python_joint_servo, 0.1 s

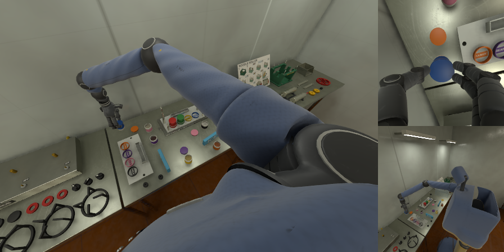R joints 88 0 -115 57 -67 11 -10, 917 90 132, 1 0 -100, -94 34 -1, 49, tips 0 -35 176, 15 35 178, -15 37 178. Torso joints 930. Base. Head -30 52. Camera 127 -39 888, 53 -31 -79, -50 -86 0
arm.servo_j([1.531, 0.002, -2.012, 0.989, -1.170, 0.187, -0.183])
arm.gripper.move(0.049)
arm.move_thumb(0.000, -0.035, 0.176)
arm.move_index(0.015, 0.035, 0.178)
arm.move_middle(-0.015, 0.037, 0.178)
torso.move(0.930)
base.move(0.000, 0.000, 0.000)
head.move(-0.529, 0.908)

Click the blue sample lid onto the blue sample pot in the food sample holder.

arm.servo_j([1.577, 0.108, -1.980, 1.188, -1.188, 0.149, -0.137])
arm.gripper.move(0.034)
arm.move_thumb(0.000, -0.019, 0.172)
arm.move_index(0.015, 0.022, 0.175)
arm.move_middle(-0.015, 0.023, 0.175)
torso.move(0.928)
head.move(-0.527, 0.907)
